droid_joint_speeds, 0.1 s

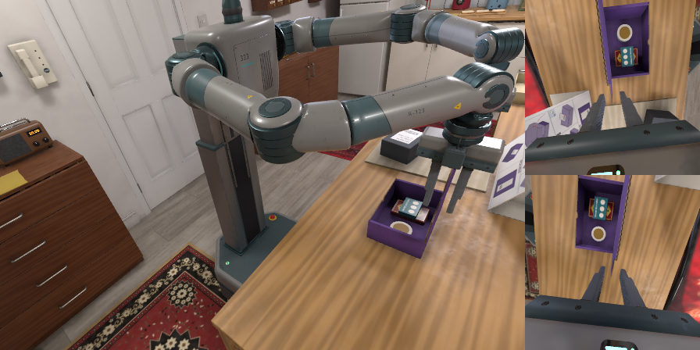R joints 85 21 -78 65 82 -97 -46, 748 -135 1028, -2 0 -100, 100 1 -2, 35. L joints 94 19 -95 65 95 -88 -42, 745 142 1027, -2 -1 -100, -100 -4 2, 35. Torso joints 763. Base. Camera 780 -709 1488, -57 58 -58, 77 62 -13

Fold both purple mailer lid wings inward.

[0.02, -0.07, -0.02, -0.14, 0.02, -0.06, -0.07, 0.73, -0.02, -0.02, 0.00, -0.08, 0.02, -0.03, -0.05, 0.72, 0.000, 0.000, 0.000, 0.00]
